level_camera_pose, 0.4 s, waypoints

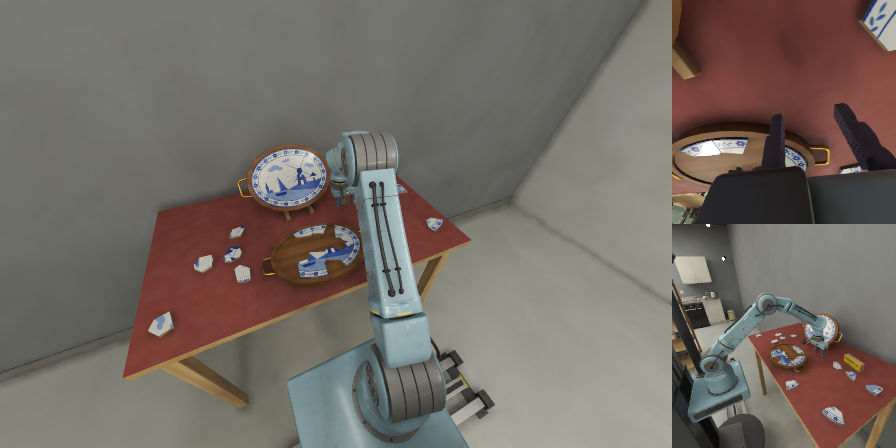R 12 563 694, 0 100 0, 93 0 36, 50. Base. Camera 626, 0 69 72, 100 0 0
R503641423500600500593500536050 B500500500

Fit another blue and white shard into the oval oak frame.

R518642435500600500547500588050
